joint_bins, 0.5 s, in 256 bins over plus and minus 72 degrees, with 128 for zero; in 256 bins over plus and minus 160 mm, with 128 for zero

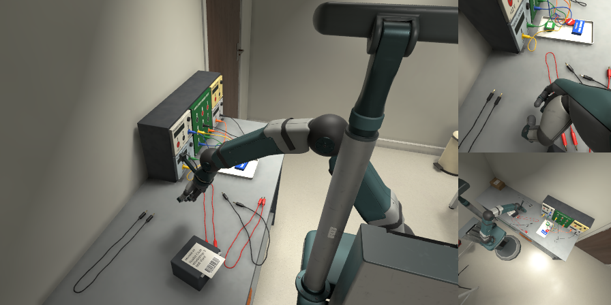R joints -82 32 93 32 106, 117 635 131, -51 54 -67, 76 -8 -64, 12, tips 18 28 106, 17 66 108, 6 44 75. Torso joints 620. Base. Camera -512 262 857, 78 25 -58, 30 -95 0

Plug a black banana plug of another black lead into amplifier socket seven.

128 128 128 128 128 32 128 128 128 128 128 128 128 128 128 128 95 128 128
